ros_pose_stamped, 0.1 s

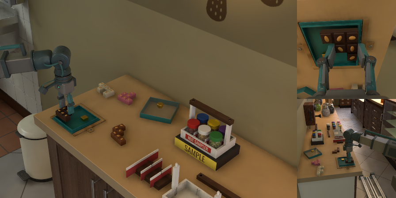R 438 468 55, 0 0 -100, -100 1 0, 47. Base. Camera 1672 -304 1023, -59 60 -54, 70 71 2
pose: {position: {x: 0.4382, y: 0.4683, z: 0.0546}, orientation: {x: -0.703, y: 0.711, z: 0.001, w: 0.001}}
gripper: {position: 0.0466}
base: {forward: 0.0000, left: 0.0000, turn_left: 0.000}

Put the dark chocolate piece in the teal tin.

pose: {position: {x: 0.4381, y: 0.4697, z: 0.0486}, orientation: {x: -0.698, y: 0.716, z: 0.001, w: 0.001}}
gripper: {position: 0.0410}
